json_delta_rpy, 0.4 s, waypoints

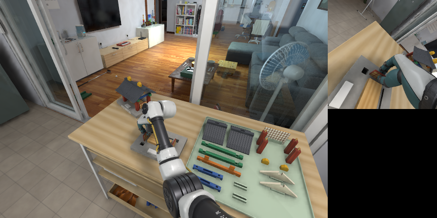R 648 -93 61, 9 -4 -100, 68 73 3, 1, tips 15 38 124, 22 53 125, 7 54 125, -10 43 56, -22 42 51. Base. Camera 93 -26 630, 77 -22 -60, -27 -96 1

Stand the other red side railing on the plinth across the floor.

{"arm": {"position": {"x": 3.1, "y": -2.2, "z": -3.9}, "rotation": {"roll": 2.5, "pitch": 2.4, "yaw": 0.1}, "thumb": {"thumb_x": 2.5, "thumb_y": 18.8, "thumb_z": -7.3}, "index": {"index_x": -2.0, "index_y": -11.1, "index_z": -4.8}, "middle": {"middle_x": -1.7, "middle_y": -8.0, "middle_z": -3.9}, "ring": {"ring_x": -0.1, "ring_y": 0.2, "ring_z": -0.1}, "little": {"little_x": 0.3, "little_y": 0.0, "little_z": -0.1}}, "base": {"forward": 0.1, "left": 0.2, "turn_left": 0.0}}
